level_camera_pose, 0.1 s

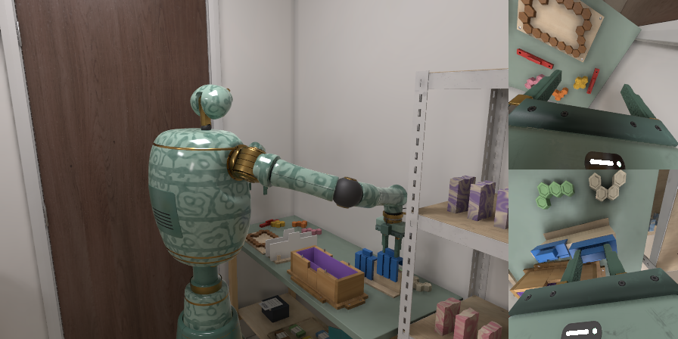R 488 596 1273, 1 100 0, 55 0 -83, 39. L 4 520 1879, 0 100 0, -68 0 73, 110. Base. Camera 747, 0 21 98, 100 2 0
R622649568501600500555500417039 L501630720500600500432500573110 B500500500

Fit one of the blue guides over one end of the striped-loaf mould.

R622637568501600500554500416030
